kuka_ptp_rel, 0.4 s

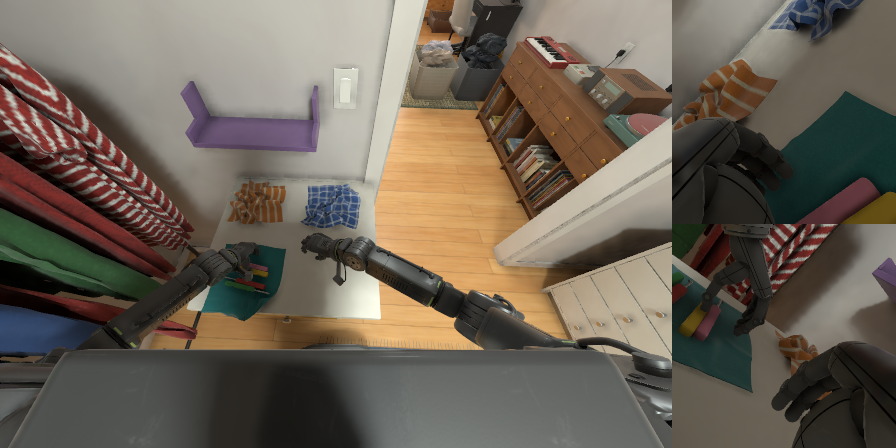R joints 23 20 -62 89 40 -26 -13, 434 88 887, 16 30 -94, 44 83 34, 30, tips 13 18 104, 18 61 105, 3 61 105, -11 61 103, -23 62 91. L joints -2 49 -33 102 19 -40 34, 426 287 846, 0 0 -100, -99 17 0, 43, tips 12 -12 104, 18 -68 105, 3 -68 106, -10 -68 102, -23 -70 92. Torso joints 888. Base. Head 0 57. Camera 130 18 1547, 54 -1 -84, 0 -100 1

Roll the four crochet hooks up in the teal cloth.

R: PTP_REL {A1 0.05, A2 -0.02, A3 -0.02, A4 -0.07, A5 0.06, A6 0.01, A7 -0.02}
R: GRIP(30.5)
L: PTP_REL {A1 0.28, A2 -0.09, A3 -0.13, A4 -0.33, A5 0.21, A6 0.08, A7 -0.20}
L: GRIP(41.5)
L: SET_thumb({thumb_x 0.5, thumb_y -0.5, thumb_z 1.2})
